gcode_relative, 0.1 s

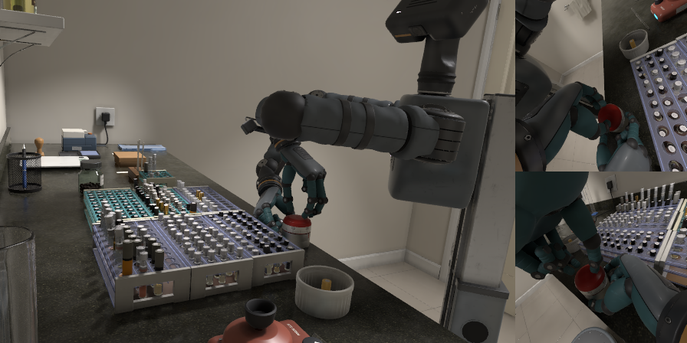R 308 123 19, -74 33 -59, 41 91 1, 36, tips 15 12 125, 15 81 125, 6 45 62, -10 43 56, -22 42 51. L 297 127 80, 0 0 -100, 91 -42 0, 30, tips 16 -26 124, 23 -70 125, 6 -72 124, -10 -41 60, -21 -41 54. Camera 152 969 332, 27 -94 -20, -95 -29 8

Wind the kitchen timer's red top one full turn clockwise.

T1 G91 G1 X-0.3 Y0.4 Z0.0 A0.0 B0.0 C0.0 S21.1
T2 G91 G1 X0.2 Y0.7 Z0.2 A0.0 B0.0 C11.6 S37.5
